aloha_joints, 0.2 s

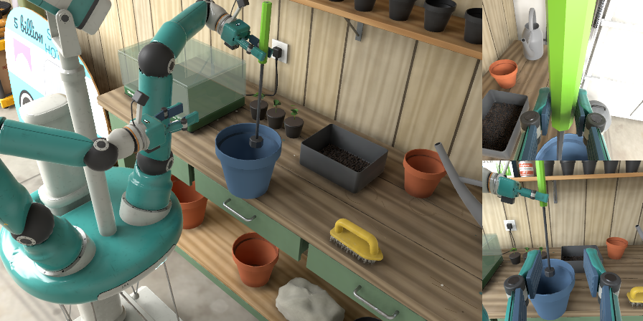R joints -42 1 120 91 44 67, 285 151 1333, 0 100 0, 100 0 0, 46. L joints 114 -26 96 79 107 89, 221 495 1355, 95 9 -31, 12 -99 7, 24. Torso joints 537. Camera 1077 -462 1938, -56 57 -60, 71 70 0
[1.993, -0.448, 1.683, 1.385, 1.860, 1.562, 0.25, -0.734, 0.012, 2.087, 1.596, 0.776, 1.167, 0.48, 0.537]

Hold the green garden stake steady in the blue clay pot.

[1.957, -0.443, 1.816, 1.316, 1.899, 1.379, 0.13, -0.733, 0.012, 2.088, 1.596, 0.777, 1.166, 0.48, 0.537]
